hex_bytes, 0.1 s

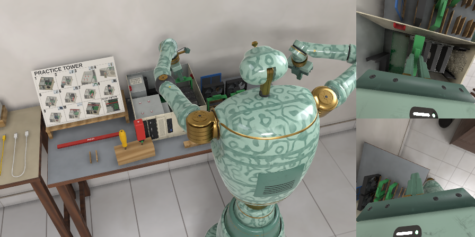R 517 1159 1415, 22 94 25, 75 1 -67, 0. L -56 1237 1548, 25 97 5, 23 -1 -97, 11. Base. Camera 2238, -4 70 71, 100 6 0

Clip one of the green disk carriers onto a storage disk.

800800800800800800FFF7E280186B800800800FFF800800800
